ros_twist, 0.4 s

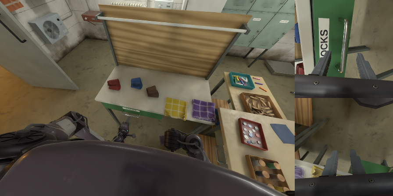R 271 -95 900, 22 -13 -97, -25 95 -18, 24. L 388 227 730, 88 0 -47, -47 0 -88, 51. Base. Head 12 56. Camera 122 15 1534, 55 11 -83, 20 -98 0

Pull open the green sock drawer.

right_twist: {linear: {x: 0.000, y: 0.000, z: 0.000}, angular: {x: 0.00, y: 0.00, z: 0.00}}
right_gripper: {position: 0.024}
left_twist: {linear: {x: 0.012, y: 0.001, z: -0.007}, angular: {x: 0.00, y: 0.00, z: -0.02}}
left_gripper: {position: 0.044}
cmd_vel: {linear: {x: 0.000, y: 0.000}, angular: {z: 0.000}}
head: {pan: 0.00, tilt: 0.00}
